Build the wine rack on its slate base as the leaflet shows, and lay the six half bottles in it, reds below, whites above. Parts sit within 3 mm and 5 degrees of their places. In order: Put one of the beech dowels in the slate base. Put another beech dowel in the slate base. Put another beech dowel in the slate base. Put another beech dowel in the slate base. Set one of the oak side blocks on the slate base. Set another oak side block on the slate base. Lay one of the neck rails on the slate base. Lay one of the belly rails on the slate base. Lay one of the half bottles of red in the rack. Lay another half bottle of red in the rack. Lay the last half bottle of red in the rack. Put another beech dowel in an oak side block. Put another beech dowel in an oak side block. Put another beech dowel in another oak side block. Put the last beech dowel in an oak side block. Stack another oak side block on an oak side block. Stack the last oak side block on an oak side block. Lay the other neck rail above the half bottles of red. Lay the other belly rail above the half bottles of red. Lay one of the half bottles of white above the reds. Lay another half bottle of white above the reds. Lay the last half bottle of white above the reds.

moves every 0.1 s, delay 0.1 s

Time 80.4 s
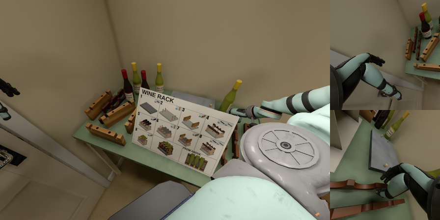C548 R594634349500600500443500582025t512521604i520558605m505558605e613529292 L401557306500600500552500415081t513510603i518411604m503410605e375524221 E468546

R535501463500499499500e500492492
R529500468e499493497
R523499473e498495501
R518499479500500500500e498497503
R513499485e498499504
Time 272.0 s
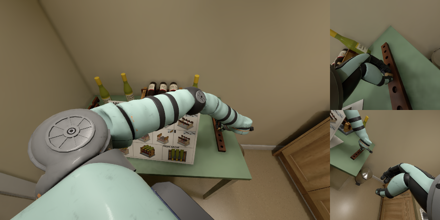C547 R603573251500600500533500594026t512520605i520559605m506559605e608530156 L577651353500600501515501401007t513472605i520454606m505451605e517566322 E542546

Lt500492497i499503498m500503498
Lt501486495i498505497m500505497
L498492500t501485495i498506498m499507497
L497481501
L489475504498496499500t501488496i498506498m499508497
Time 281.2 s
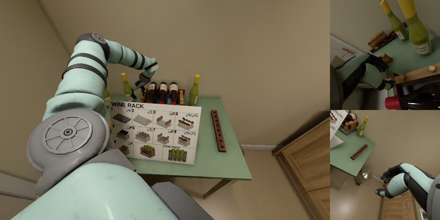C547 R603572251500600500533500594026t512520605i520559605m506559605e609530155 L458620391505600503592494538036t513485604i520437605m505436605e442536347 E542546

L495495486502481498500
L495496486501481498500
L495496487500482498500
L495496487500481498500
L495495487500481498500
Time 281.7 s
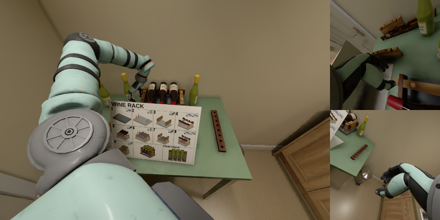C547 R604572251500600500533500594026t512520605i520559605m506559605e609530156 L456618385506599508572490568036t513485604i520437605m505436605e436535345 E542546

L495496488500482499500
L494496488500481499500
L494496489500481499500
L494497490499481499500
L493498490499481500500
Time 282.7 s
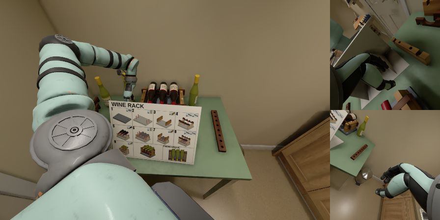C547 R604572251500600500533500594026t512520605i520559605m506559605e609531156 L449617375501599510508490599036t513485604i520437605m505436605e423535339 E542546

L491502495499481500500
L491503496499481500500
L490504497499481500500
L490504497500482500500
L490504496500482500500
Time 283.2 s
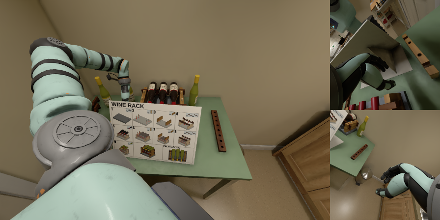C547 R604572251500600500533500594026t512520605i520559605m506559605e609531156 L444619373497600508472492596036t513485604i520437605m505436605e419536337 E542546

L489505495499481499500
L488505495499481499500
L488505494500481499500
L488505492500481499500
L487504491500481499500
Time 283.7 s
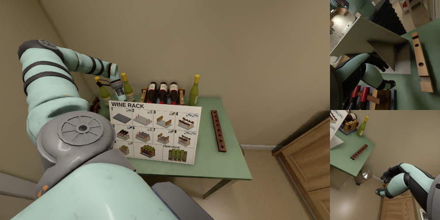C547 R604572251500600500533500594026t512520605i520559605m506559605e609531156 L439623371496600505440493580036t513485604i520437605m505436605e414536333 E542546

L487504491500481499500
L487504490500482499500
L487504488500482499500
L487504486500481498500
L486503485500481498500
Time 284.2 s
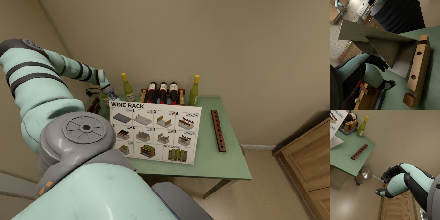C547 R604572251500600500533500594026t512520605i520559605m506559605e609531156 L432627366496600503416495553036t513485604i520437605m505436605e408533327 E542546

L486502484499482498500
L486502484499482498500
L487502484500483498500
L489502485500485498500
L491501488499487499500
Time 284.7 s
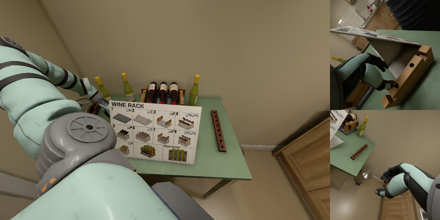C547 R604572251500600500533500594026t512520605i520559605m506559605e609531156 L424629358498600501402498521036t513485604i520437605m505436605e403529320 E542546

L493500491499491499500
L495500493500494499500e495500493
L498499496500496500500
hold
hold
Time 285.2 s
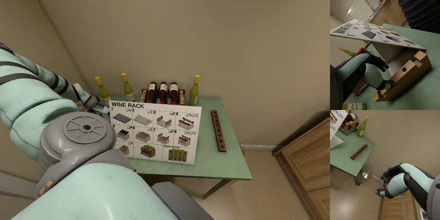C547 R604573251500600500533500594026t512520605i520559605m506559605e610531156 L421630354500600500400500504036t513485604i520437605m505436605e401528316 E542546

hold
hold
L500499499
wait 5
L501498500
hold
hold
hold
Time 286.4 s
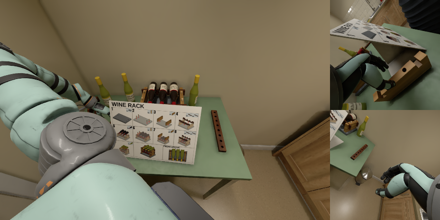C547 R604573251500600500533500594026t512520605i520559605m506559605e610531156 L421630354500600500400500504036t513485604i520437605m505436605e401528316 E542546

L499508498
L497518498
L498521499
L499519499
L500515499
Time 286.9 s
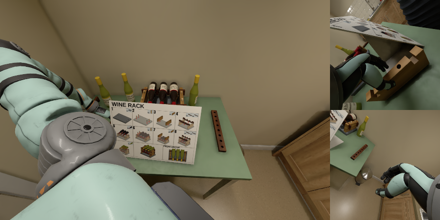C547 R604573251500600500533500594026t512520605i520559605m506559605e610531156 L420638353500600500400500504036t513485604i520437605m505436605e403531321 E542546

L500510499
L500504498
hold
hold
hold
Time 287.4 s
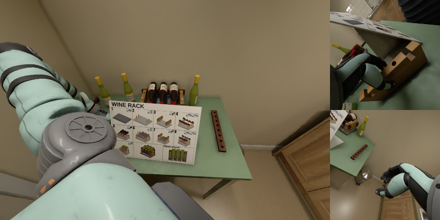C547 R604573251500600500533500594026t512520605i520559605m506559605e609531156 L420642353500600500400500504036t513485604i520437605m505436605e405534325 E542546

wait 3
Lt500495500i500505500m500504500
hold
Lt500495500i500505500m500504500
Lt500496500i500505500m500504500
Lt500497500i500505500m500504500
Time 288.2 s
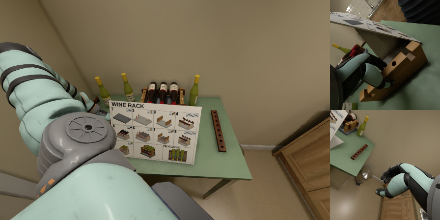C547 R604573251500600500533500594026t512520605i520559605m506559605e610531156 L420642353500600500400500504028t513481604i520441605m505440605e405534325 E542546

Lt500497500i500505500m500504500
Lt500497500i500501500m500504500
Lt500496500i500499500m500504500
Lt500501500m500504500
Lt500497499i500504499m500501499
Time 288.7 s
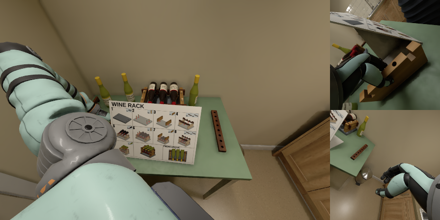C547 R604573251500600500533500594026t512520605i520559605m506559605e609531156 L420642353500600500400500504020t513477605i520444606m505445605e405534325 E542546

Lt500490497i499507498m500504498
Lt501483495i499510497m500506497
L501493500t501483495m500507497
L502483502
L509476510501500501500m499508497
L519475523501500503500t502484495
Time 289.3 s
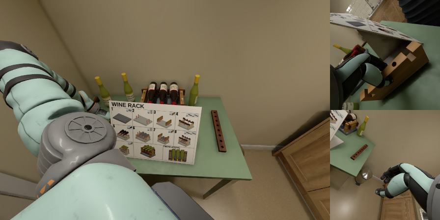C547 R604572251500600500533500594026t512520605i520559605m506559605e610531156 L420639354500600500400500504017t513476604i520447605m506446605e404532322 E542546

L525476532500500505500
L529477536500500505500
L531476536501499505500
L532474534501499506500
L534472529501499506500
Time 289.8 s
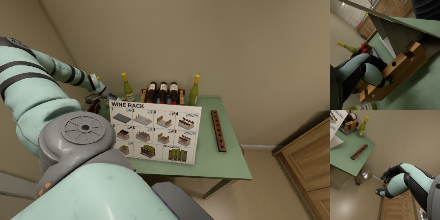C547 R604573251500600500533500594026t512520605i520559605m506559605e609531156 L433627371491600501400491504017t513476604i520447605m505446605e405531323 E542546

L536470525501499505500
L537469519501499505500
L540468513501500504500
L542469508501500503500
L544471503501499503500
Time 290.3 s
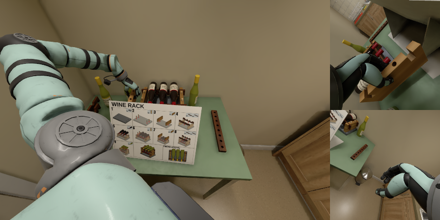C547 R604573251500600500533500594026t512520605i520559605m506559605e609531156 L453612384481598502402481503017t513476604i520447605m505446605e411531329 E542546

L546474500
L548478500
L548484502500501498500
L549489506500501497500
L549494510500500497500
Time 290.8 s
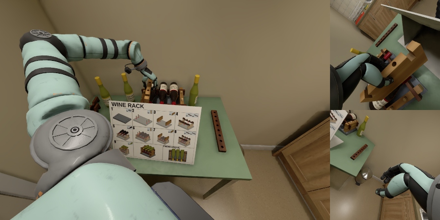C547 R604573251500600500533500594026t512520605i520559605m506559605e609531156 L478600386479598502402479503017t513476604i520447605m505446605e419532336 E542546

L548499513500500496500
L547502516501500494500e536509518
L545505519501500493500e539512517
L543506520500501493500
L539508518500501493500
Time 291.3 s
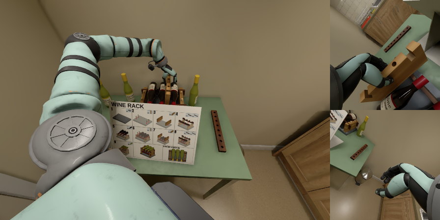C547 R603573251500600500533500594026t512520605i520559605m506559605e609530155 L505601394487599501401487503017t513476604i520447605m505446605e439537346 E542546

L534507516500500493500
L528506514501500494500
L520506510501500495500
L511506505501500496500
L504505502
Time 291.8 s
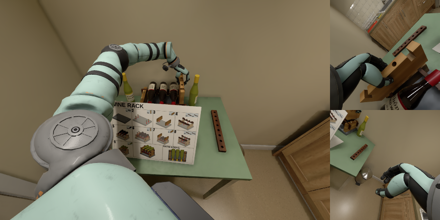C547 R603572251500600500533500594026t512520605i520559605m506559605e608530155 L523605403498600500400498504017t513476604i520447605m505446605e457546350 E542546

L501502500
hold
hold
hold
hold
hold
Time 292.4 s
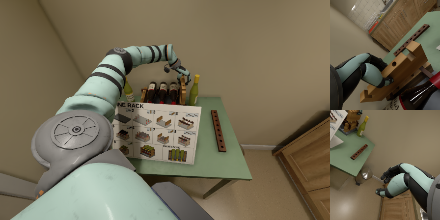C547 R603572251500600500533500594026t512520605i520559605m506559605e609530155 L525607404500600500400500504017t513476604i520447605m505446605e458548351 E542546

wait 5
L499497498
hold
hold
hold
L499498498
L500499497500500501500
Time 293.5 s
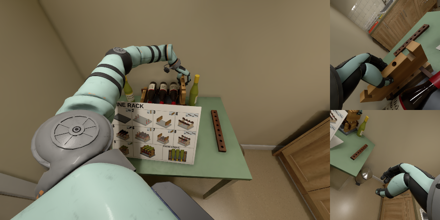C547 R603572251500600500533500594026t512520605i520559605m506559605e609530155 L524607403500600500400500504017t513476604i520447605m505446605e458548351 E542546

L500501497
L500502498501499501500
L499503498
L499503498500500500500
L499503498
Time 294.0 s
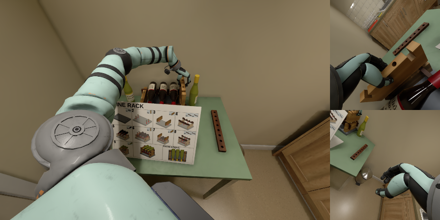C547 R603572251500600500533500594026t512520605i520559605m506559605e609530155 L524610403498600501400498503017t513476604i520447605m505446605e458548351 E542546

L499503499
L499503499
L499498499
L500497498
hold
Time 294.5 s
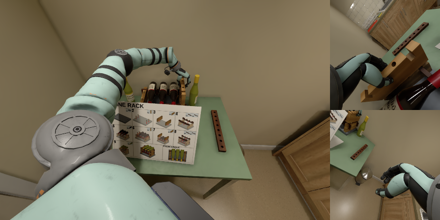C547 R603572251500600500533500594026t512520605i520559605m506559605e609530155 L525610403498600501400498503017t513476604i520447605m505446605e459549351 E542546

L499498499
hold
hold
hold
L500495498502500500500
L500492498503500499500
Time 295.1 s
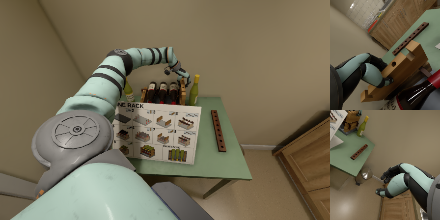C547 R603572251500600500533500594026t512520605i520559605m506559605e609530155 L525610403498600501400498503017t513476604i520447605m505446605e458549351 E542546

L500493498502500499500
hold
hold
hold
hold
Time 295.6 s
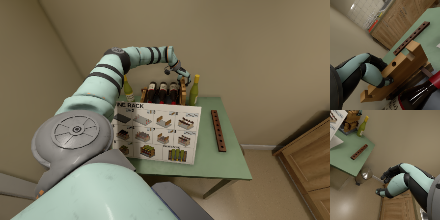C547 R603572251500600500533500594026t512520605i520559605m506559605e609530155 L525609403499600503400499503017t513476604i520447605m505446605e457548351 E542546

hold
hold
hold
L499499499499500501500
L499500499
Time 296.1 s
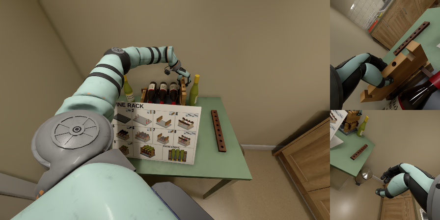C547 R603572251500600500533500594026t512520605i520559605m506559605e609530155 L525609403499600503400499503017t513476604i520447605m505446605e457548350 E542546

L500501499
L500502499t503484495i498509497m500507497
L499502498
L499502498
L499502499
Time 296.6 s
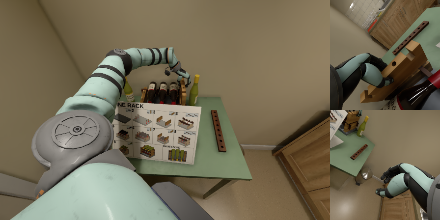C547 R603572251500600500533500594026t512520605i520559605m506559605e609530155 L525611403498600502400498503017t514476604i519447605m505446605e458549350 E542546

L499502499
L500502498
L500502498
L500503499
hold
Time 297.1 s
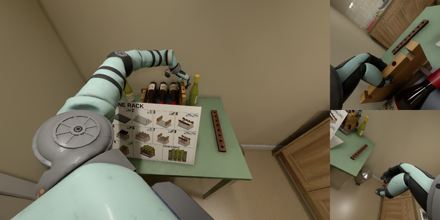C547 R603572251500600500533500594026t512520605i520559605m506559605e609530155 L525614403498600502400498503017t514476604i519447605m505447605e458550351 E542546

L499499498
L499498499
hold
hold
hold
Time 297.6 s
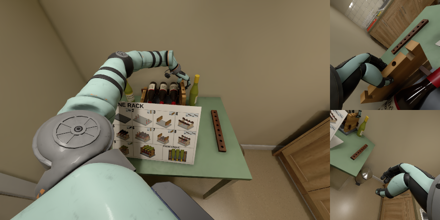C547 R603572251500600500533500594026t512520605i520559605m506559605e609530155 L525614403498600502400498503017t514476604i519447605m505447604e459551351 E542546

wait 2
L500499498t500490498i500506499m500504499
Lt500498500i500501500m500501500
Lt500501500i500499500m500499500
L499498499t501501500i500498500m500498500
Lt501501500i500498500m500497500
L500496499t500502500i500497500m500497500
L500488499t500507500i500493500m500493500
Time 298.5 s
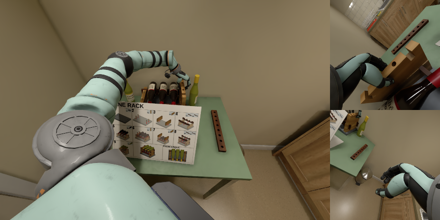C547 R603572251500600500533500594026t512520605i520559605m506559605e609530155 L525614403498600502400498503022t514479605i519444605m505444605e459551351 E542546

L498479498t499508500i500493500
L491474494500504499500t499505500m500495500
L483476491501508498500
L473488487502512497500
L465502484502516497500t500499500m500499500
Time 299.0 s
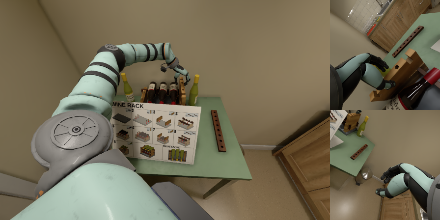C547 R603572251500600500533500594026t512520605i520559605m506559605e608530155 L520604401500600504401500511036t513486605i519437605m505437605e453545350 E542546

L462508483502518497500
L462508482502519497500
L462507482501519497500
L462506482501519498500
L462505482502519499500
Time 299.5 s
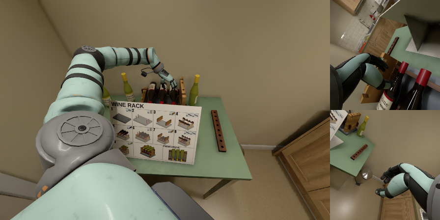C547 R603572251500600500533500594026t512520605i520559605m506559605e609530155 L500608392508599507410504544036t513485605i519437605m505436605e436545347 E542546

L462504483502519499500
L463503483501519499500
L463502484501519500500
L462500485501519500500
L463499484500519501500
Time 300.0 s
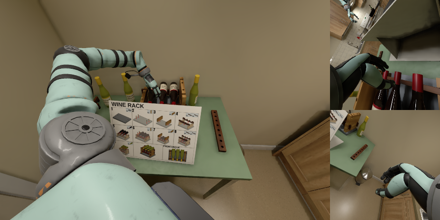C547 R604572251500600500533500594026t512520605i520559605m506559605e609530156 L480611383513599508431503573036t513485605i519437605m505436605e426543342 E542546

L464499485500519501500
L464499486500519501500
L464498486500519502500
L465498487500519502500
L466498488499519502500
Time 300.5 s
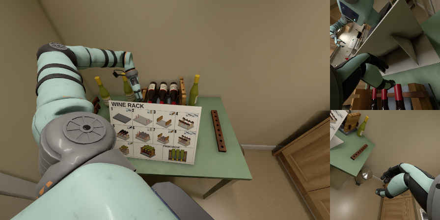C547 R604572251500600500533500594026t512520605i520559605m506559605e609530156 L461610376513599504461502592036t513485605i519437605m505436605e420540338 E542546

L466498489499519503500
L467498490499519503500
L468498491498519503500
L468499491498519503500
L468500492498519503500
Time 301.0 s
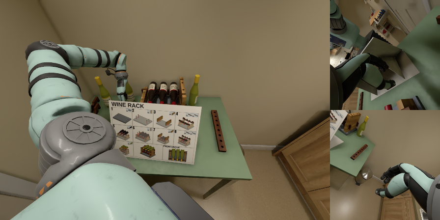C547 R604572251500600500533500594026t512520605i520559605m506559605e609531156 L443610371510599498495503600036t513485605i519437605m505436605e416537335 E542546

L469501492497518503500
L470502493497518504500
L470503494497519504500
L471504494497519504500
L471505494496518504500
